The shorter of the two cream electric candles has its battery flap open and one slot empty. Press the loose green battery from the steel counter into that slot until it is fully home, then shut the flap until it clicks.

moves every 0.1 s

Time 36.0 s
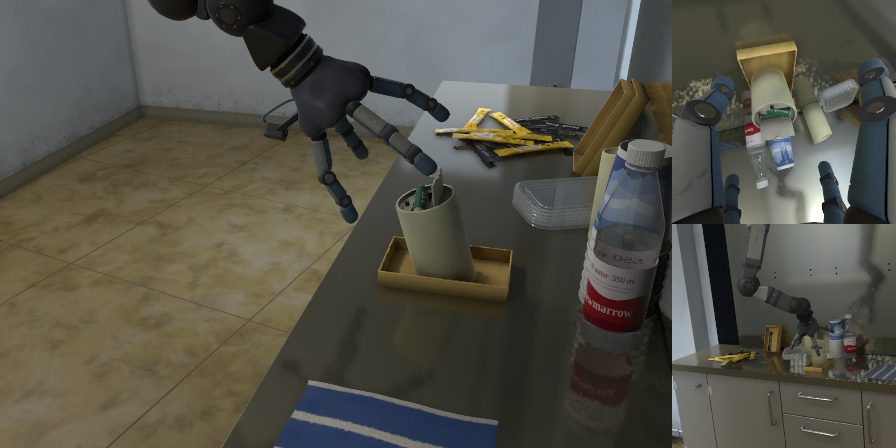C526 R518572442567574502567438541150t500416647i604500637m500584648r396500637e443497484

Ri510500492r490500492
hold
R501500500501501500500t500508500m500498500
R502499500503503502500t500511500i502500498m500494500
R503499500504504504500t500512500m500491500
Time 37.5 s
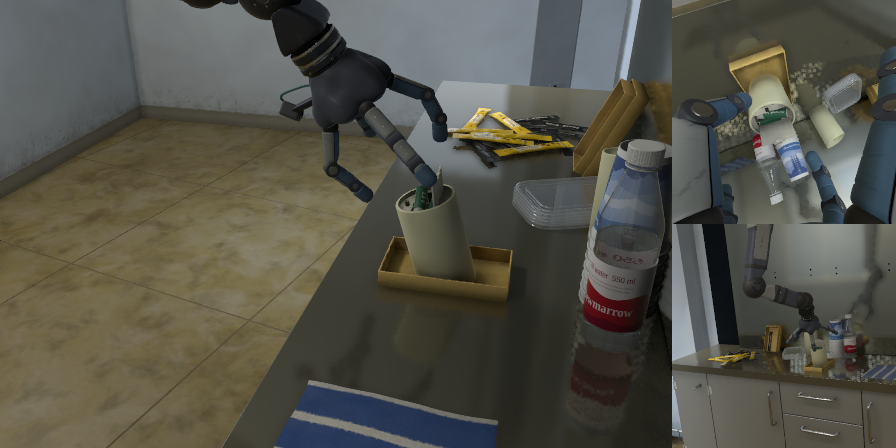C526 R521571443557582505579443522093t500443647i614500629m500551647r386500629e439498476

R506499501507508507500t500507500m500488500
R507499500506508507500t500507500m500488500
R506499501507508508500t500509500m500488500
R507499500506508508500t500510500m500488500
R506500501506509509500t500511500
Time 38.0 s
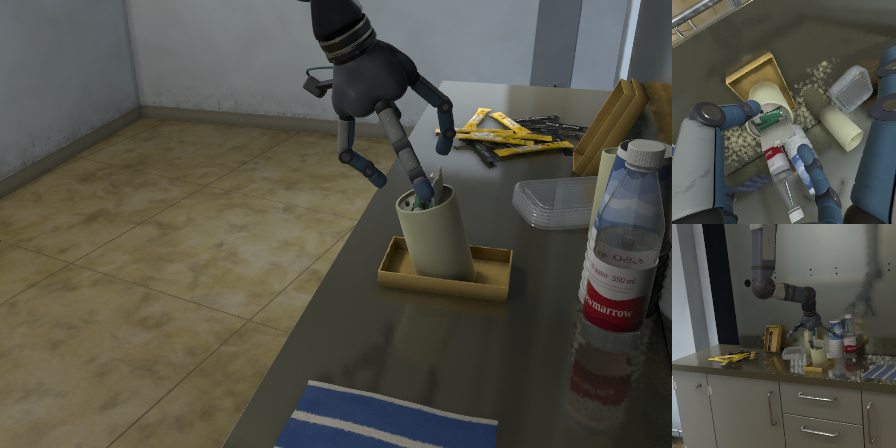C526 R525571443546589508589454503063t500455647i614500629m500534647r386500629e442500468

R507501501505510509500t500511499m500494499
R507502501504510509500t500511499m500495499
R506503502504510509500t500511500
R507503500504510509500t500503499i500500501m500493498
R507502500504511509500t500499500m501500500
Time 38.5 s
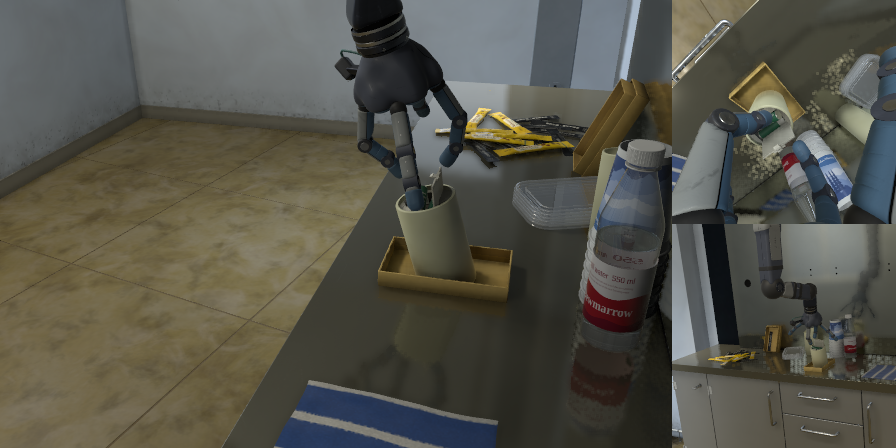C526 R528572444531595508594471481039t500471646i615500629m500526646r386500629e450501461

R507502501503511509500t500501500m500500501
R506503502502511509500t500503501m500502501
R506503501501511508500t500501500m500502500
R506503500501511508500t500501500m500502500
R507504500501511508500
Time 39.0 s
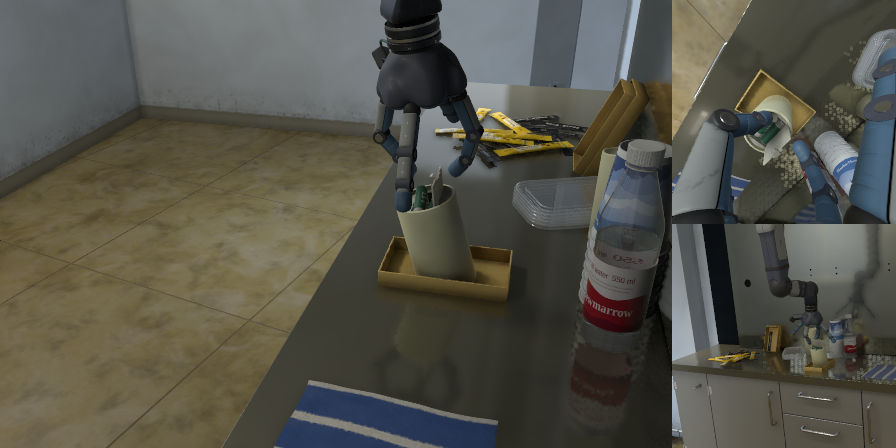C526 R531574444517598506591487460040t500471646i614500630m500527646r386500629e459501456

R507506499501507506500
R505509498
R503508496500501500500
R500505495
R498501494
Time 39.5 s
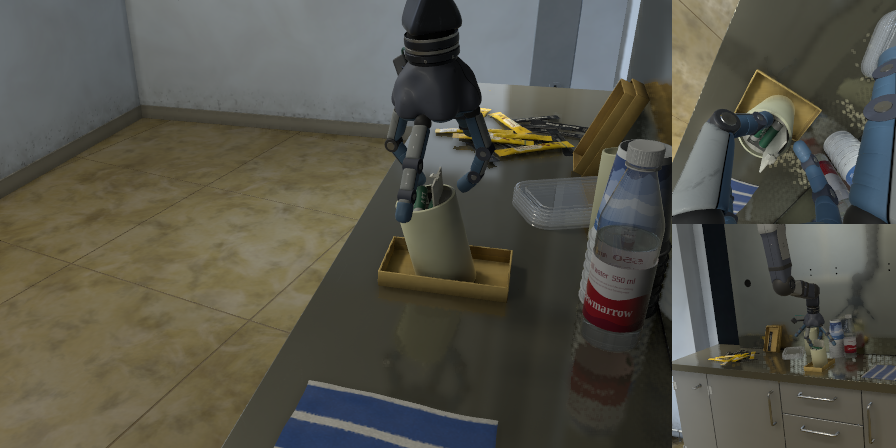C526 R533577443512599506588492453040t500472646i614500630m500528647r386500629e464501455

R497499493
R497500492
R498502492
R500504495
R502506499
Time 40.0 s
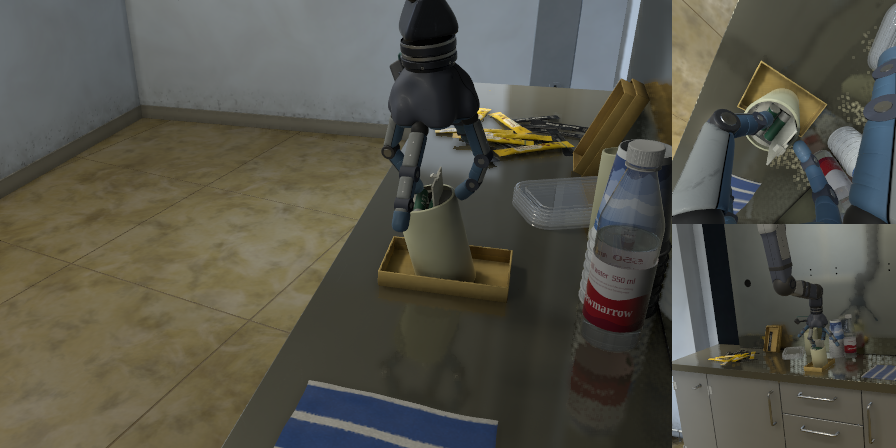C526 R532578439513599506588492454040t500472646i614500630m500528647r386500629e464501454

R503506502
R503506502
R503507502
R503508501
R502505501
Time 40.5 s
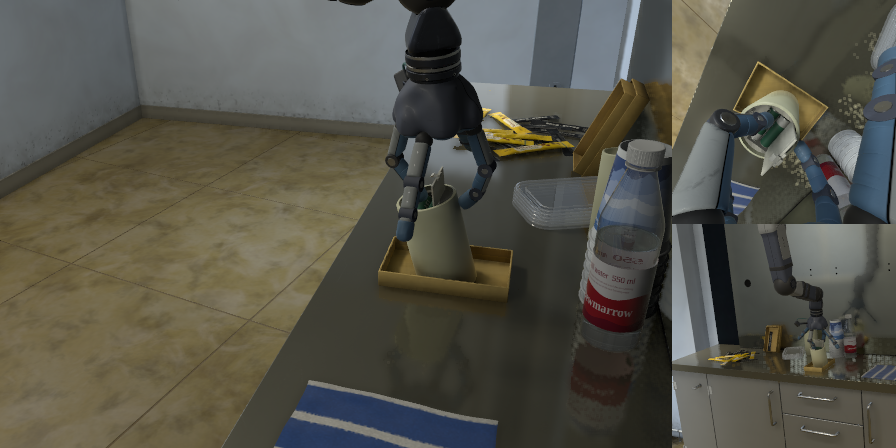C526 R533581439512599506588492454039t500473646i614500630m500528647r386500629e465500454

R501504501
R500500501t500499502
R499495501t500497502m500502500
R498491500499500499500t500493502m500505500
R497488498498499498500t500491500m500508500
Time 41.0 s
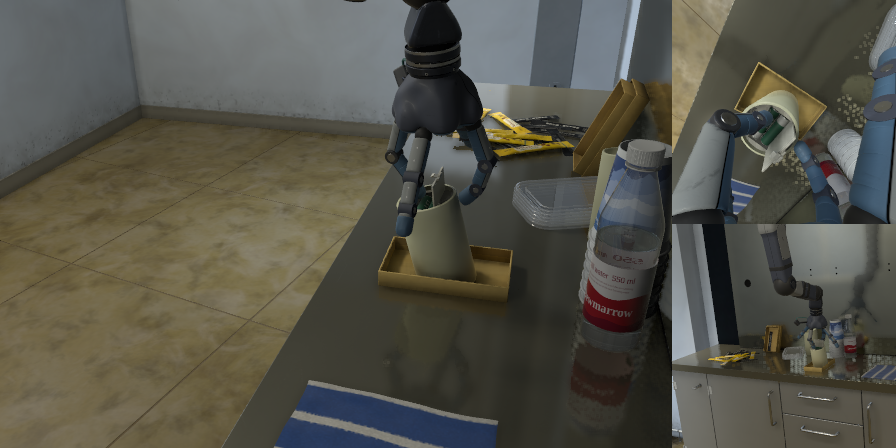C526 R533579439512599506588492454044t500470647i614500630m500530647r386500629e464501454

R493490498496495495500t500490499m500510500
R487494500494492491500t500493499m500509500
R485496501493491490500
R487497500493492490500
R493498499495495493500
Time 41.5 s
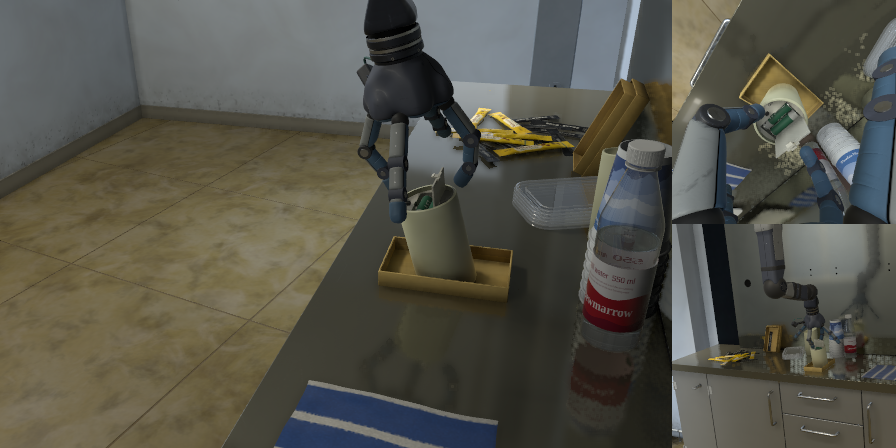C526 R528575439527596498591474467065t500459647i614500630m500541647r386500629e449501461

R497500500
hold
hold
hold
R495500503500501501500
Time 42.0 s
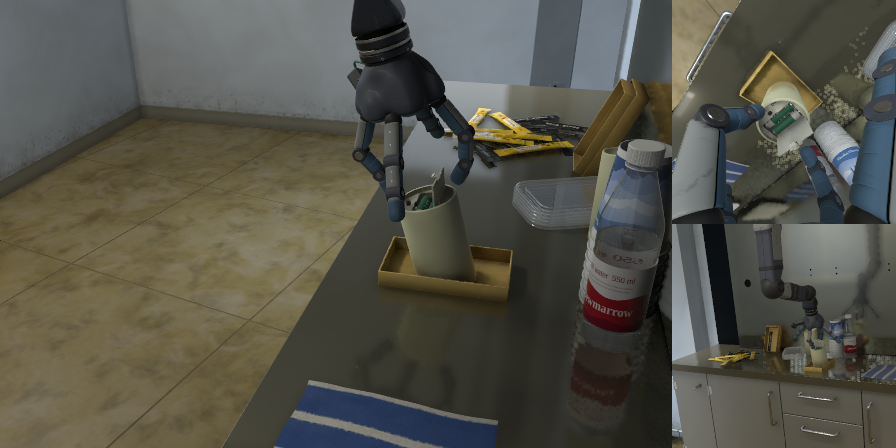C526 R527575439529596497591472469066t500459647i614500630m500541647r386500629e447501461

R490501505501503503500
R487503506502503503500
R486503505501502503500
R485504505501501504500
R487506504502500504500
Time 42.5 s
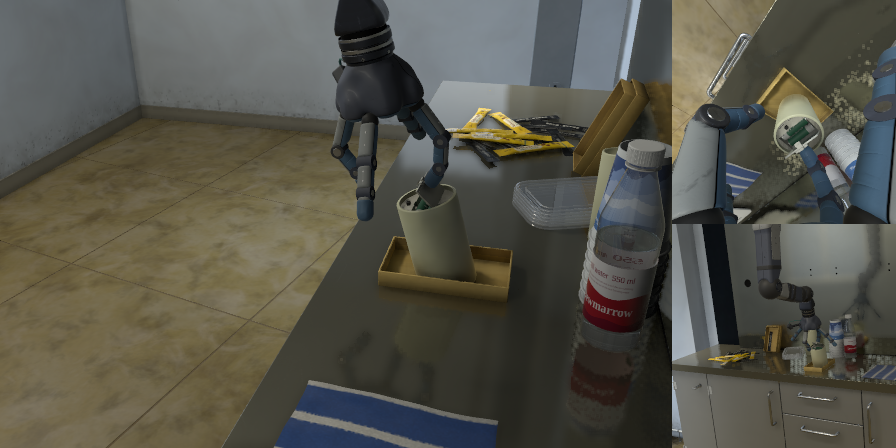C526 R519577442522597498591478465066t500459647i614500630m500541647r386500629e443501463

R489507502502499505500
R491507501502499505500
R498502499501500503500
R503497499500500502500
R514494497501500502500
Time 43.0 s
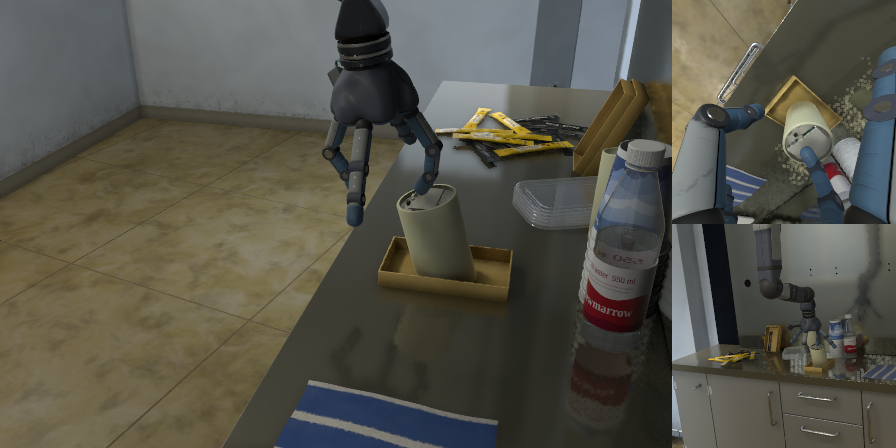C526 R517578442516599501593485466066t500459647i614500630m500541647r386500629e445501462

R523492495501500503500
R526493494501500503500
R523497496501500502500
R517500496501500502500
R510502498
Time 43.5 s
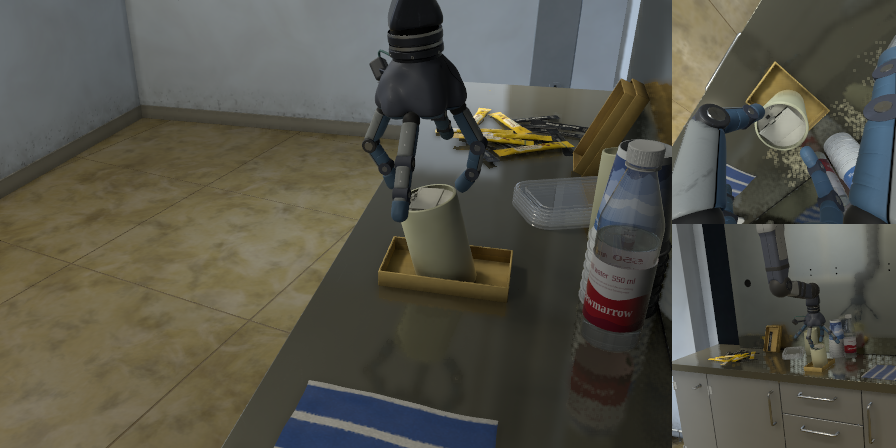C526 R529576440512599502593490465066t500459647i614500630m500541647r386500629e459501457

R504503498
hold
R500500500500500500500
hold
hold
R502504500t500501500m500499500
